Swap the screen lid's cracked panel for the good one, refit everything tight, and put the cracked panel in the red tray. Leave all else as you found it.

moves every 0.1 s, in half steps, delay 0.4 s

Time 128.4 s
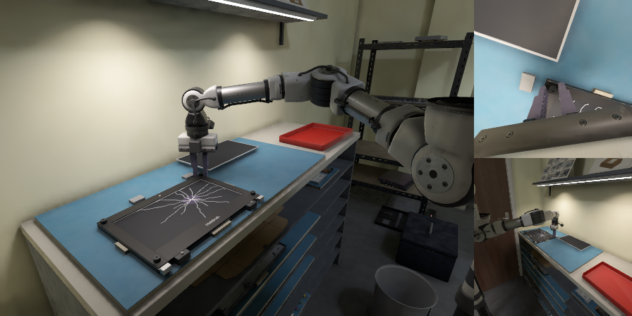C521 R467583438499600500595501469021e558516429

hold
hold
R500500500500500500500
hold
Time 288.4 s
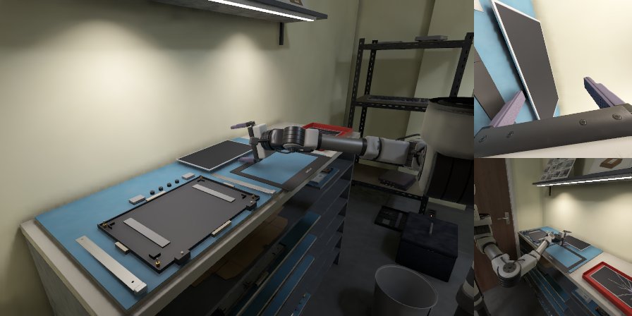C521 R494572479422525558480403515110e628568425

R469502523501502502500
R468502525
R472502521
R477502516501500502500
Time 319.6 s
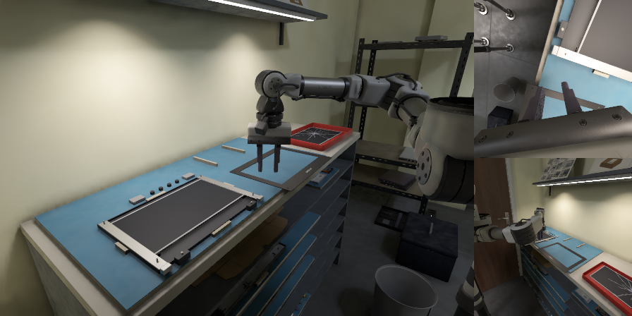C521 R523571424499600500401499517032e616524432

R581492575502534499500
R561496557502526499500
R539498536500518500500
R523498522500510500500
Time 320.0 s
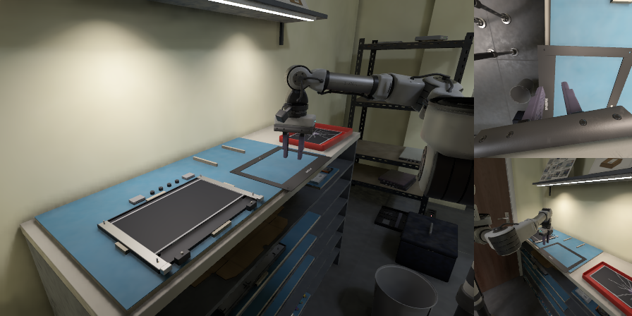C521 R544569442499600500411499545032e634525425

R511498512
hold
hold
hold
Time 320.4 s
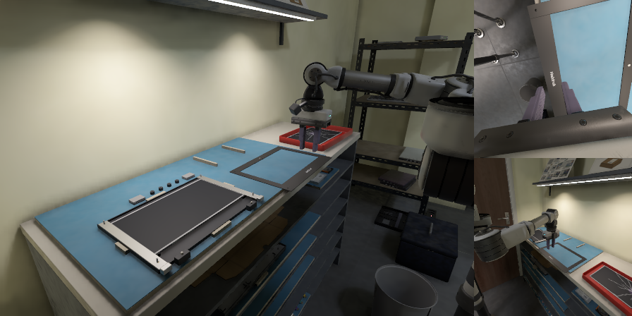C521 R555568453499600500420499560032e640525421

hold
hold
R499502498500502500500
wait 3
R500524500500500500520
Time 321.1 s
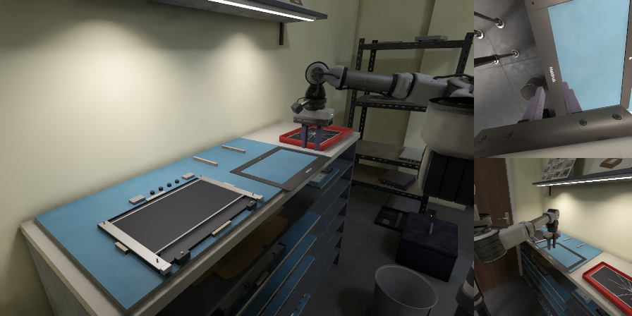C521 R556568454499600500420499560032e640525421

R500548500
R501568502
R501570502
R500562500
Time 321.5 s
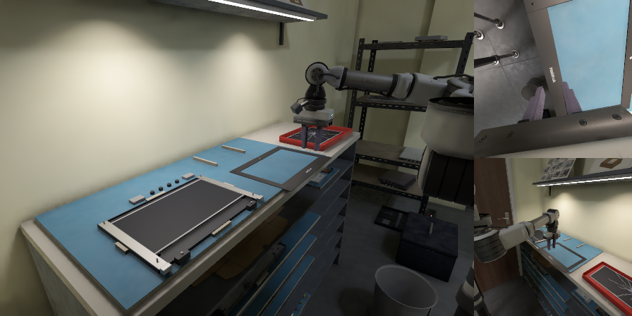C521 R556570454499600500421499561032e640526421

R500550500
R500534500
R500520500
R500508500
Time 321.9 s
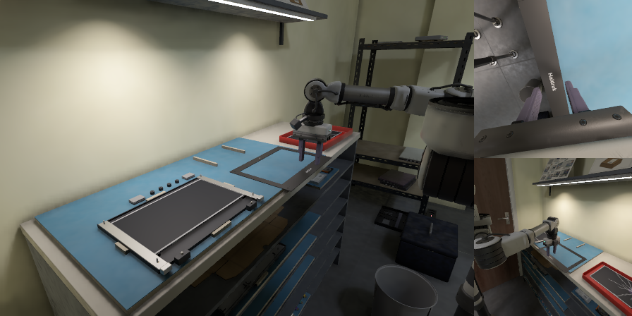C521 R556583454500600500421500561052e641532422

hold
hold
R500502500499498498460
R500502500499498498460
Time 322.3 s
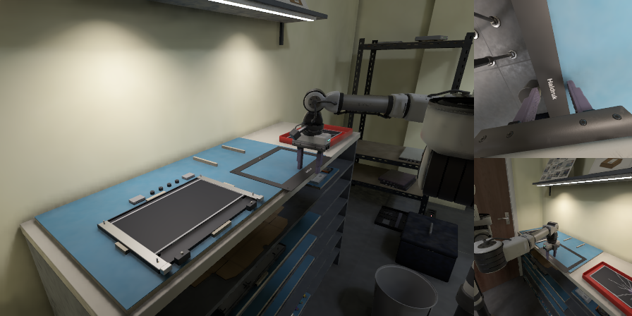C521 R556588454499600500421499561052e641535422

R500502500500500500460
R500502500500500500460
R500502500500500500490
R500502500499500498490
R499490498499500498490
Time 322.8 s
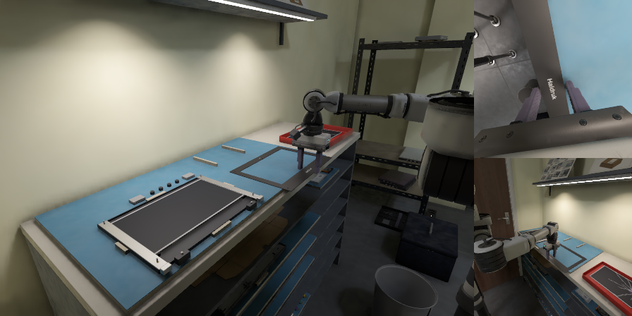C521 R556588454500600500420499560042e641534422

R499470498
R490452489500500500500
R471446470
R447456444
R423478420
